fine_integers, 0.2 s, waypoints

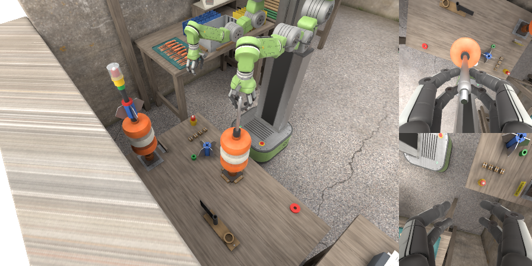R 511 -239 388, 0 -1 -100, 95 31 0, 54, tips 18 -35 146, 18 35 147, -18 34 147, -18 -35 146. L 669 290 559, 0 0 -100, 31 -95 0, 14, tips 18 13 146, 18 -17 146, -18 -12 146, -18 13 146. Base. Camera 1221 750 1235, -37 -52 -77, -78 63 -6
51111,-23877,38816,18421,25375,-42,5417,1845,-3485,14639,1842,3531,14663,-1842,3448,14667,-1842,-3458,14640,66915,29048,55873,31026,4870,-55,1388,1803,1317,14623,1842,-1671,14629,-1842,-1191,14620,-1842,1333,14599,0,0,0

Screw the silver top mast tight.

51133,-23942,38791,18337,25402,-22,5523,1845,-3483,14640,1842,3576,14664,-1842,3382,14616,-1842,-3464,14685,66797,29460,55909,31390,1501,-22,0,1804,-1725,12815,1842,2718,11769,-1842,2791,11929,-1842,-2692,11971,-2,-18,-1
